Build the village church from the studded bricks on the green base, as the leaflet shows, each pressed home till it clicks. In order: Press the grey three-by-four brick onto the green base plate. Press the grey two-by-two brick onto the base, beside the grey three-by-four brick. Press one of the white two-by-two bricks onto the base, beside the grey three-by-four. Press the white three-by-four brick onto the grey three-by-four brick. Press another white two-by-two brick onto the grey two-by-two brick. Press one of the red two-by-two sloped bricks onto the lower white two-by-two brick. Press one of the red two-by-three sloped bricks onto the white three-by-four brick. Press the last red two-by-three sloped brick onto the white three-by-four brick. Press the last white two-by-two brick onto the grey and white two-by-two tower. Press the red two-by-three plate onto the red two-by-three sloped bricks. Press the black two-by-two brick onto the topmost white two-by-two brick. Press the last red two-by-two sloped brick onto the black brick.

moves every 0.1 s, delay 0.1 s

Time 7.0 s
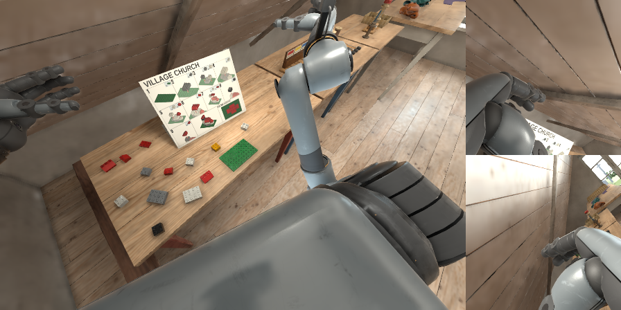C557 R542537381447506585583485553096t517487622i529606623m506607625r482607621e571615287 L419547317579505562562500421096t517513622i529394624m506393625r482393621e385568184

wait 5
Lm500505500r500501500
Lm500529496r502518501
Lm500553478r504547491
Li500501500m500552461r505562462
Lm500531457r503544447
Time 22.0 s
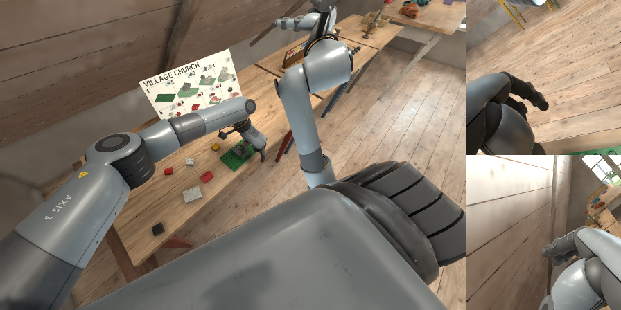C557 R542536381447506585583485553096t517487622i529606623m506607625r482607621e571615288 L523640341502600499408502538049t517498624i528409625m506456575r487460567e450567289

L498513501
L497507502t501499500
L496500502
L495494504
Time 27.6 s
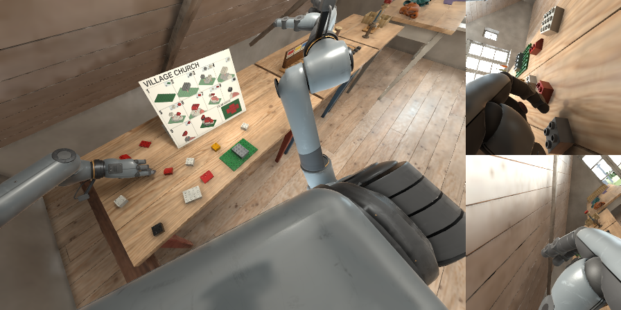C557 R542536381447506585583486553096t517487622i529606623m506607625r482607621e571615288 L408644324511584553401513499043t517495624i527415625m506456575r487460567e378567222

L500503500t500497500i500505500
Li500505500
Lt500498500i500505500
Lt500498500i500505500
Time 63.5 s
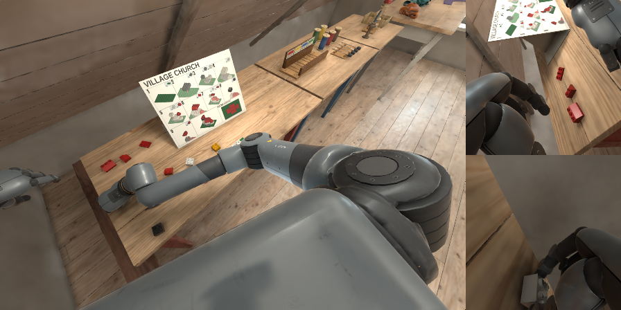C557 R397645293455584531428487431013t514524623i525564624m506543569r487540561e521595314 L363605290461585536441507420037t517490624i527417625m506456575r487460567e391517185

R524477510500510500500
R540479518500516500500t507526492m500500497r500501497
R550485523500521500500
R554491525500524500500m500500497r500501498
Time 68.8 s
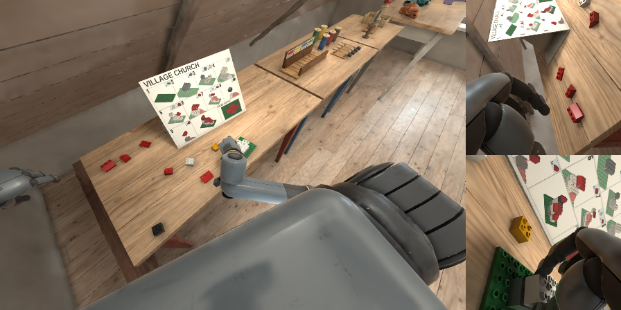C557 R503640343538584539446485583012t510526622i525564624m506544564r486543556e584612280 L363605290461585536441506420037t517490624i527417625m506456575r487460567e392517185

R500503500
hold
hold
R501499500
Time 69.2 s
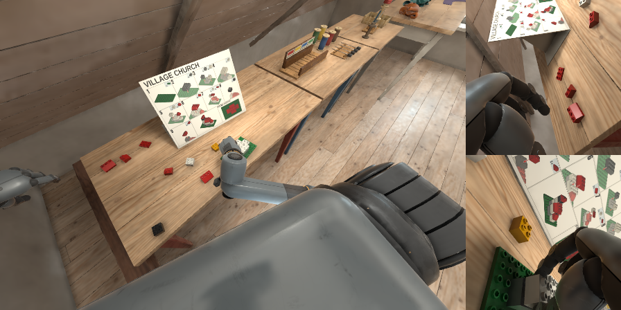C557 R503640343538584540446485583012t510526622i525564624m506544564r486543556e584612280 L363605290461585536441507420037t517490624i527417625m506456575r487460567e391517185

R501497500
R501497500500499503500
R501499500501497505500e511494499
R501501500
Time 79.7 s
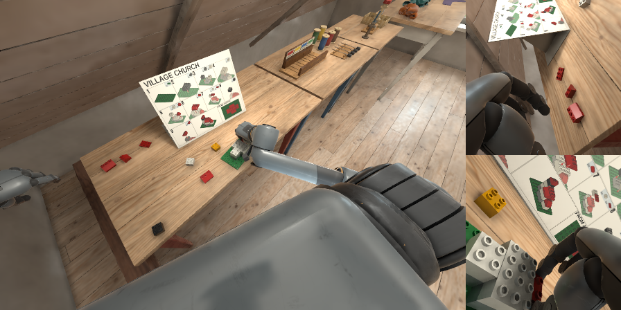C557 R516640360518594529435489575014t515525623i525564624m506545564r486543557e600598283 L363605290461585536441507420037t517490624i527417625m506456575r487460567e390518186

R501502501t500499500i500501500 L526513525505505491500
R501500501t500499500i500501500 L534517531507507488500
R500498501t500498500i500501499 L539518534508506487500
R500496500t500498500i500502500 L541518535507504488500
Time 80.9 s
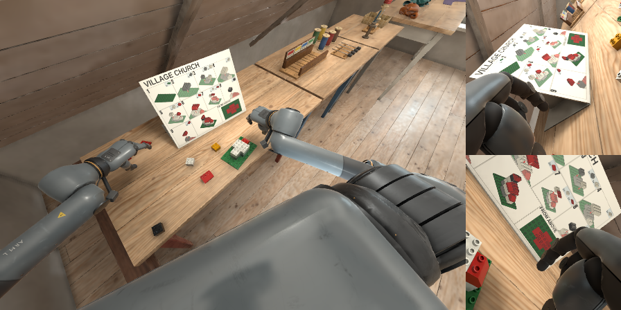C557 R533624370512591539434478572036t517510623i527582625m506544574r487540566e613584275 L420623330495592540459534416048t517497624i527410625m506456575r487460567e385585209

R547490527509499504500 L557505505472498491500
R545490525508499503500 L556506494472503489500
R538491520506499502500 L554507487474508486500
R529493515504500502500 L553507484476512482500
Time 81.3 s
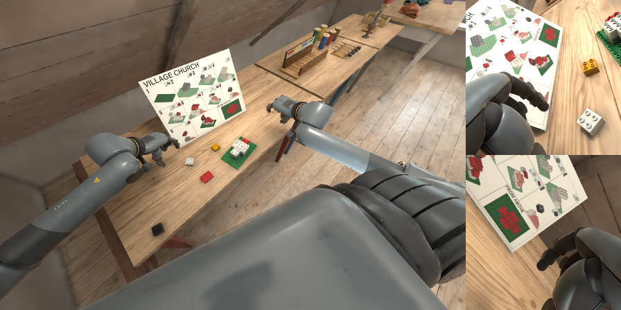C557 R553619381506587550434466568036t517510623i527582625m506543575r487541566e617577268 L446626330509600499463503407048t517497624i527410625m506456575r487460567e388587231

R519496511503500501500 L552509483479516478500
R512498507502500500500 L549513483482517476500
R506498503 L535520487488512482500
L520526493495506490500
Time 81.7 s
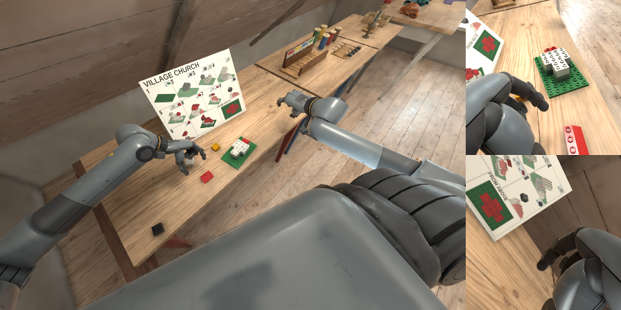C557 R561617385505585553435463566036t517510623i527582625m506543575r487541566e618575267 L469631321535587465441491420048t517497624i527410625m506456575r487460567e394592241

L509524496499502495500
R499500500 L503517498
L499509500
L499503501
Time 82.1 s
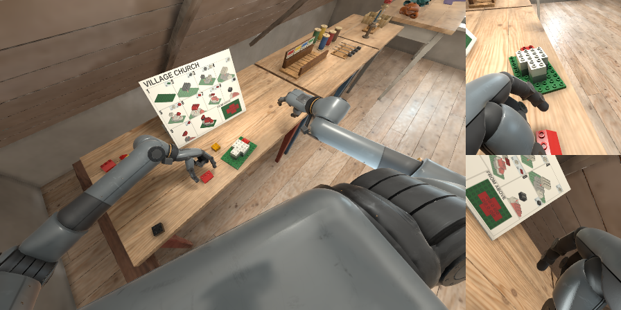C557 R561617386505585553435463566036t517510623i527582625m506543575r487541566e618575268 L473640320539584462438493422048t517497624i527410625m506456575r487460567e397595240

hold
hold
L500505499500499500500t500499500i500502500
L500510499t500497500i500504500
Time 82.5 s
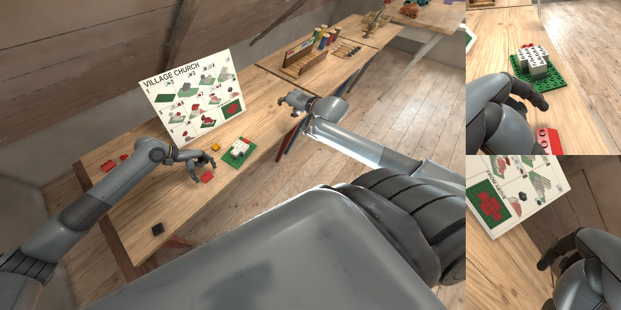C557 R561617386505585553435463566036t517510623i527582625m506543575r487541566e618575268 L473641320539584462439494421047t517497624i527411625m506456575r487460567e397595240

L500512499i500505500
L501513500t500497500i500505500
L501511500t500497500i500505500
L500508500i500505500
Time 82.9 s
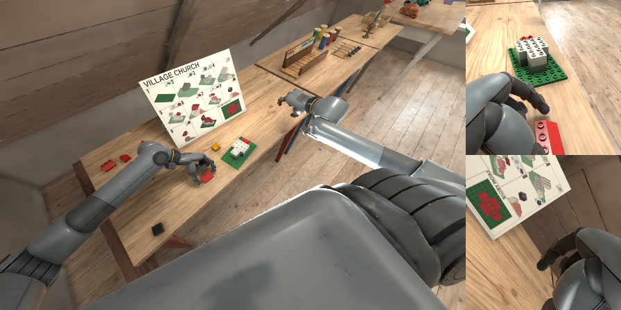C557 R561617386505585553435463566036t517510623i527582625m506543575r487541566e618575268 L473646320539584462439493421041t517494624i527417625m506456575r487460567e399597240

L499504500t500498500i500505500
Lt500498500i500505500
Lt500498500i500505500
Lt500498500i500505500
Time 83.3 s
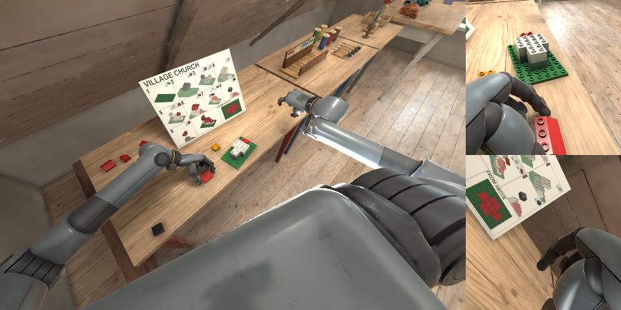C557 R561617386505585553435463566036t517510623i527582625m506543575r487541566e618575268 L473647320539584463439494421035t517491624i526423625m506456575r487460567e399597239

Lt500497500i500505500
Lt500497500i500505500
Lt500496500i500505500
Lt500500499i500501500
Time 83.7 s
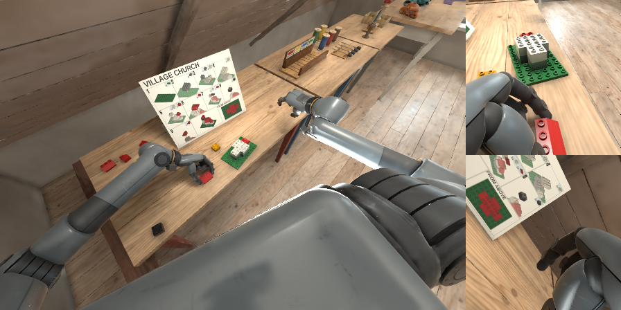C557 R561617386505585553435463566036t517510623i527582625m506543575r487541566e618575268 L473647320539584463439494421031t517489624i526428625m506456575r487460567e399597239

Lt501486499i499513497m500500499r500500499
Lt502471495i498526491m500500497r500500497
L500499500t503461491i497535485
L502491501m500500497r500500497
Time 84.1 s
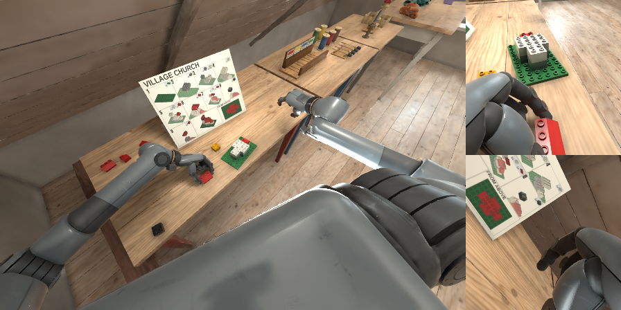C557 R561617386505585553435463566036t517510623i527582625m506543575r487541566e618575268 L473647320539584463439493421027t515486623i526430625m506456572r487460564e399597240

L505482504500499500500t506461489i497537484m500500497r500500497
L515477512500497500500m500500497r500500497
L526476521500496501500t510461489m500500497r500500497
L535478527500495501500
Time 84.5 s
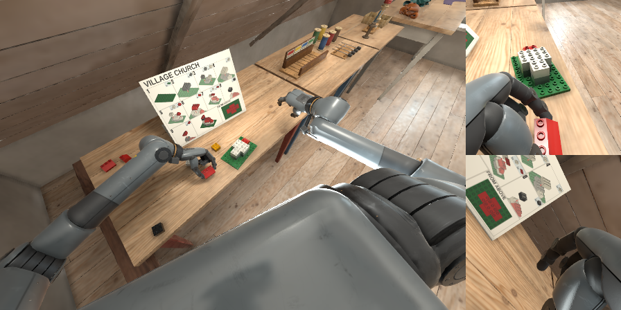C557 R561617386505585553435463566036t517510623i527582625m506543575r487541566e618575268 L479638325540584464442493419026t513485623i526430625m506456568r487460561e401596246

L540481531500494501500i497537483m500500497r500499497
L541483532501494501500
L541484532501494501500m500500497
L541487532501494500500r500499499
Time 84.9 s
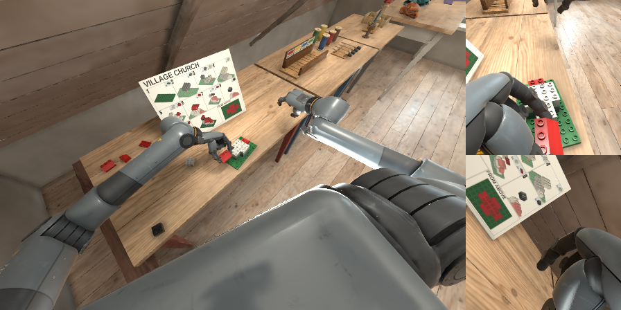C557 R561617386505585553435463566036t517510623i527582625m506543575r487541566e618575268 L497630339542585467449492414026t514486623i526430625m506456565r487459558e412595260

L540491531501495500500
L532500525501496501500
L522508517501497501500
L511511509
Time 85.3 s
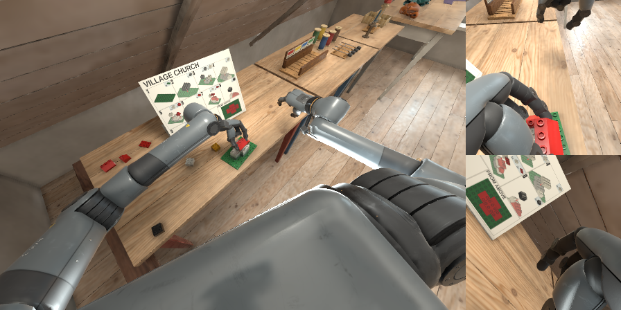C557 R561617386505585553435463566036t517510623i527582625m506543575r487541566e618575267 L511629350543585470454492412026t514486624i526430625m506456564r487458557e425592270

L503511503t510462489m500499499r500499499
L500507500
L499502500500499500500
hold
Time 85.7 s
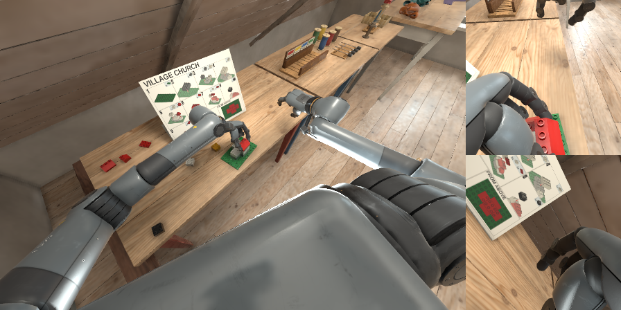C557 R561617386505585553435463566036t517510623i527582625m506543575r487541566e618575268 L512632351543585470455492411027t516486624i526430625m506455563r486457556e427593271

hold
L500503500500499500500
L499505501499498501500
L499504501499498501500
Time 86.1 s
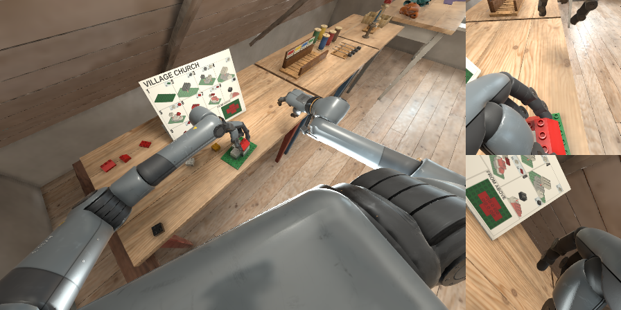C557 R561617386505585553435463566036t517510623i527582625m506543575r487541566e618575268 L512634351543585471456491410027t517486624i526430625m506455563r486457556e427593270

L500502500
L500502499
L500502500
hold
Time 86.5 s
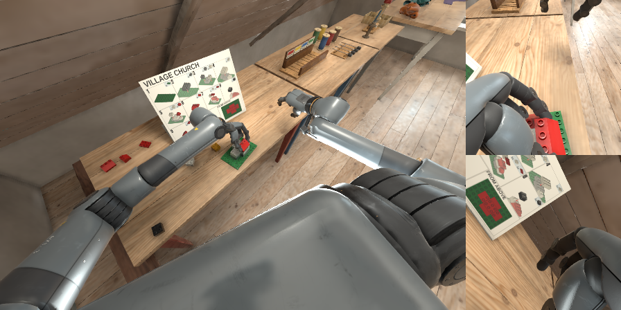C557 R561617386505585553435463566036t517510623i527582625m506543575r487541566e618575268 L512635352543585471457491410027t517486624i526430625m506455563r486457556e427594270

hold
hold
L500503500
L500506500500501500500
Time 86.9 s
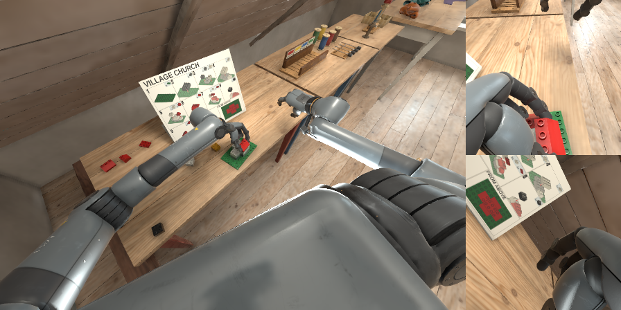C557 R561617386505585553435463566036t517510623i527582625m506543575r487541566e618575268 L512635352543585471457491410027t517486624i526430625m506455563r486457556e428594270

L500508500
L500510499
L500512499
L499513500
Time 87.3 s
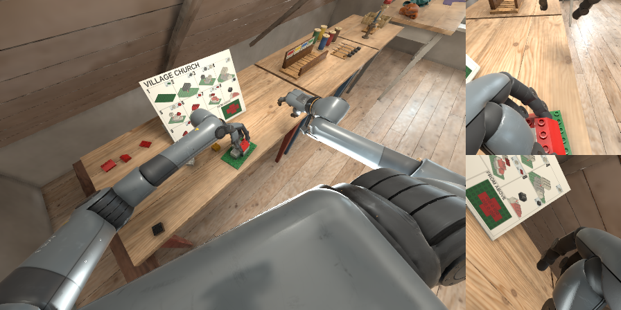C557 R561617386505585553435463566036t517510623i527582625m506543575r487541566e618575268 L512636352543585471456492411028t518487624i526430625m506455563r486457556e428594271

L499512499
Lt503460489i497536484
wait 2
L499507499t501479497i498519494
L499504499t501500500i500501500
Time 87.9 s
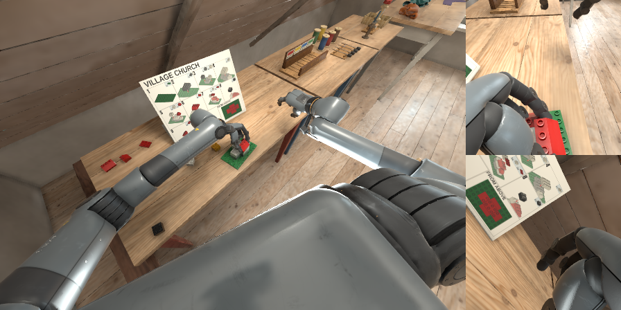C557 R561617386505585553435463566036t517510623i527582625m506543575r487541566e618575268 L512636352544585471456492410028t517487624i526431625m506455563r486457556e428594271

L500502499t501501500i500499500
L500501499t501501500i500499500
L500499499t500502500i500499500
L500496499t500502500i500499500
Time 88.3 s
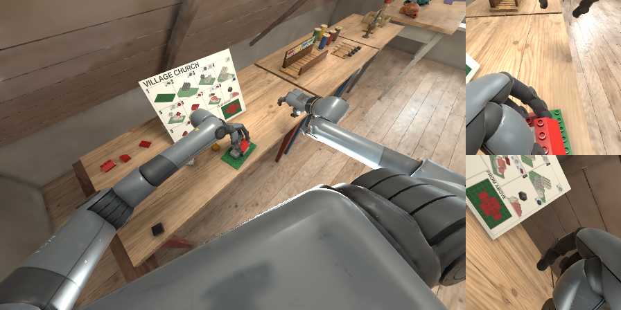C557 R561617386505585553435463566036t517510623i527582625m506543575r487541566e618575268 L512636352543585470456491411032t517489624i526428625m506455563r486457556e428594270

L499486500t500506500i501490500m500501504r500501504
L499475500t500506500i501486500m500502507r500501505
L500467500t500502500i501490500m500502507r500501505
L500465500t500499500m500500506r500501505
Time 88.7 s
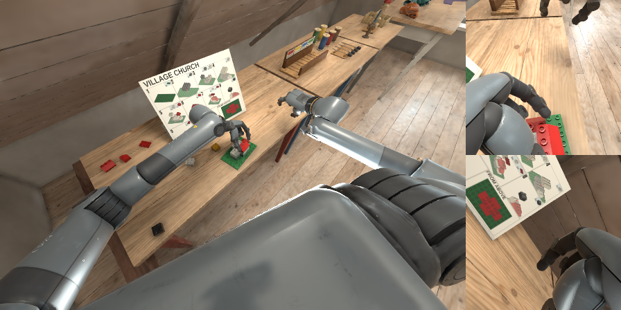C557 R561617386505585553435463566036t517510623i527582625m506543575r487541566e618575268 L512629351543585470456491410042t517495624i527417625m506457568r487458560e426591271

L500477500m500499505r500501505
L500492500r500501504
Lt500499500
hold
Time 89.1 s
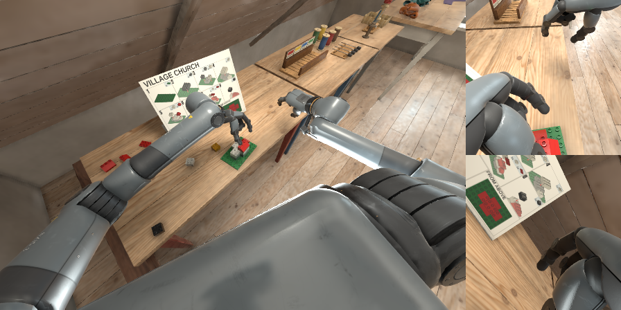C557 R561617386505585553435463566036t517510623i527582625m506543575r487541566e618575268 L512621351543585470456491411041t517493624i527415625m506456574r487460566e425590273

R500498500 L499499499
R500490500500497499500 L492495496
R500480500500494497500 L483490492
R500472500499492494500 L472484487e474497489
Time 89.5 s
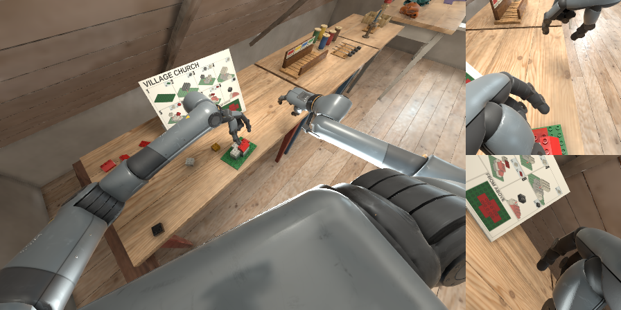C557 R561613386504585553431464563036t517510623i527582625m506543575r487540566e620568269 L508618350543585471456491411041t517493624i527415625m506456574r487460566e422590271

R500470500499490493500 L464479483
R498476500500492495500 L458475480
R498485500500495498500 L456474479
R499492500500498499500 L456473479
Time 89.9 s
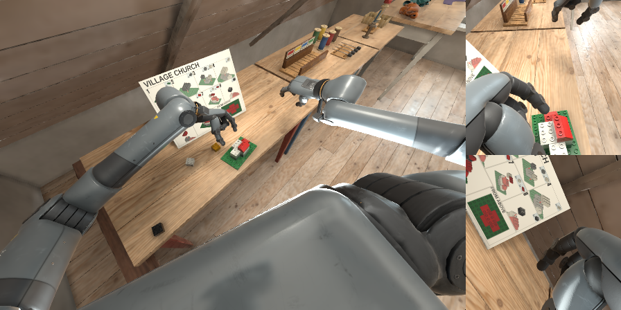C557 R561603386504585553422470555036t517510623i527582625m506543575r487541566e622548273 L491608342543585471457492410041t517493624i527415625m506456574r487460566e408588263

L455473479
L455474479
L457475479
L464478483
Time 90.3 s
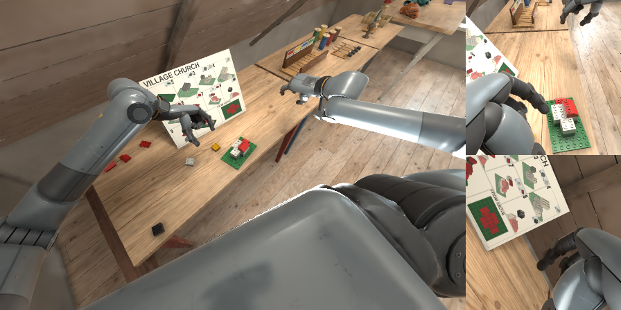C557 R561602386504585553422470555036t517510623i527582625m506543575r487541566e622547273 L472597332543586471457492410041t517493624i527415625m506456574r487460566e396585252

L472483487
L481489491
L488493495
L494496498
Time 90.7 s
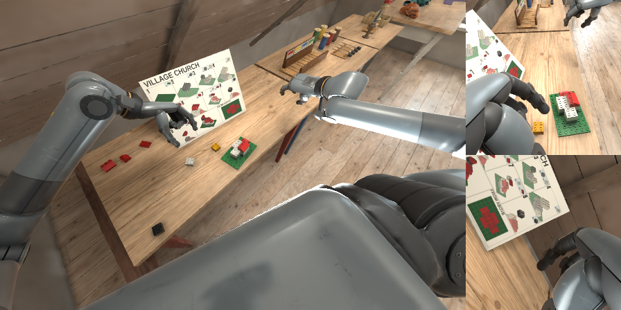C557 R561602386505585553422470555036t517510623i527582625m506543575r487541566e622547273 L463591328543585471456492410041t517493624i527415625m506456574r487460566e391583246

hold
hold
L500501500
R500505500e500505500 L500505500e499504500
R500513500e500513500 L500513500e499512500
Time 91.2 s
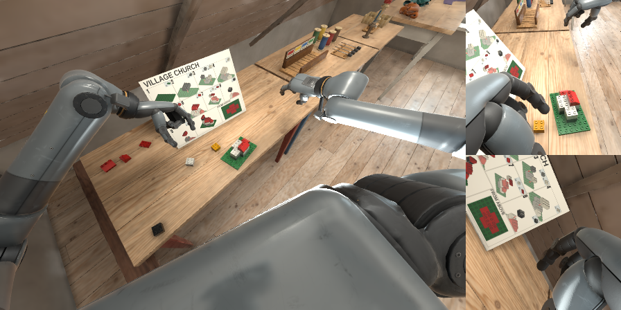C557 R561602386505585553422470555036t517510623i527582625m506543575r487541566e622547273 L462591328543585471456491411041t517493624i527415625m506456574r487460566e391582246

R500520500e500520500 L500520500e500519500
R500524501e500524500 L500524500e500522499
R500525500e500525501 L500525500e500523499
R500522500e500522500 L500522500e500522500
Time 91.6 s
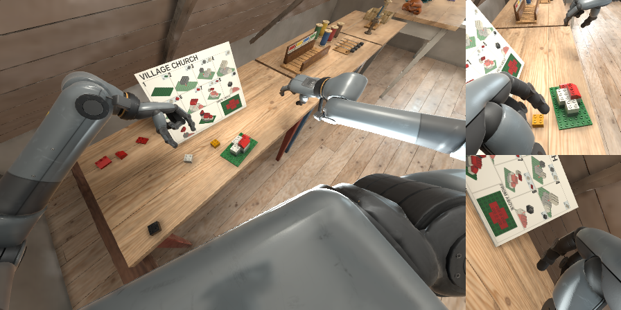C557 R561604386505585553422470555036t517510623i527582625m506543575r487541566e622548273 L462592328543585470456491411041t517493624i527415625m506456574r487460566e391583246

R500515500e500516500 L500515500e500519502
R500507500 L500507500
hold
hold
